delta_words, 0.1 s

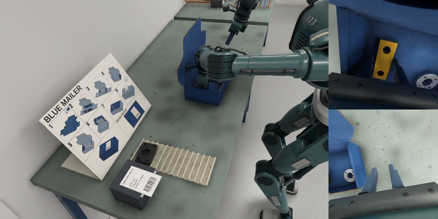R 258 635 1181, -33 93 15, 42 0 91, 28. L 109 755 930, 0 100 1, 43 0 90, 42. Base. Camera 773, -7 67 74, 99 11 0

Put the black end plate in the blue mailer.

R right 0 L right 3 up 35 near 3 tipaway 0
